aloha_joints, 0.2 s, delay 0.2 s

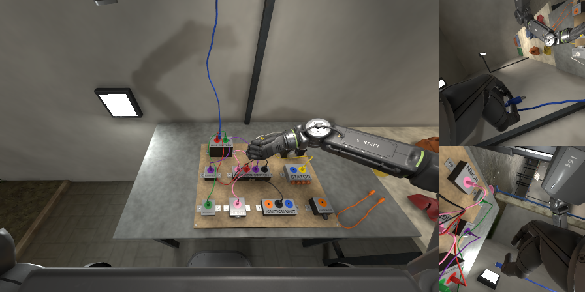R joints 73 65 -88 113 -33 42 27, 452 -103 226, 56 69 -46, -77 63 1, 10, tips 14 22 90, 15 53 91, 5 36 62, -8 34 56, -18 33 50. L joints 133 43 -89 106 -70 36 128, 485 7 621, 87 -31 -39, 30 95 -9, 1, tips 14 -29 90, 15 -48 92, 5 -38 52, -8 -36 46, -18 -35 42. Torso joints 821. Base. Head 0 50. Camera 131 -1 621, 64 0 -77, 0 -100 0
[2.319, 0.750, -1.553, 1.843, -1.223, 0.630, 2.235, 0.01, 0.014, -0.029, 0.090, 0.015, -0.048, 0.092, 0.005, -0.038, 0.052, -0.008, -0.036, 0.046, -0.018, -0.035, 0.042, 1.277, 1.138, -1.532, 1.975, -0.581, 0.741, 0.475, 0.12, 0.014, 0.022, 0.090, 0.015, 0.053, 0.091, 0.005, 0.036, 0.062, -0.008, 0.034, 0.056, -0.018, 0.033, 0.050, 0.821, 0.000, 0.000, 0.000, 0.001, 0.873]

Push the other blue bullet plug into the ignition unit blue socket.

[2.319, 0.750, -1.553, 1.844, -1.224, 0.630, 2.236, 0.00, 0.015, -0.037, 0.087, 0.016, -0.041, 0.088, 0.005, -0.038, 0.052, -0.009, -0.035, 0.047, -0.018, -0.035, 0.043, 1.371, 0.917, -1.596, 1.933, -0.697, 0.487, 0.696, 0.10, 0.014, 0.025, 0.091, 0.015, 0.054, 0.091, 0.005, 0.037, 0.062, -0.008, 0.033, 0.056, -0.018, 0.033, 0.050, 0.821, 0.000, 0.000, 0.000, -0.002, 0.874]
